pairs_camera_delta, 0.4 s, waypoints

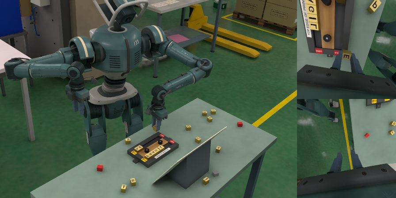R -321 54 1613, -5 85 52, 76 37 -53, 28. L 40 145 1858, -6 85 53, -64 -44 63, 25. Base. Camera 1163, 6 -85 -52

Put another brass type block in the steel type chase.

R: position x=+0 y=+0 z=+0 rotation rx=+0.0 ry=+0.0 rz=+0.0 | L: position x=-51 y=+47 z=-80 rotation rx=+0.1 ry=-4.9 rz=-2.8 grip=-9 | base forward=+0 left=+0 turn_left=+0.0
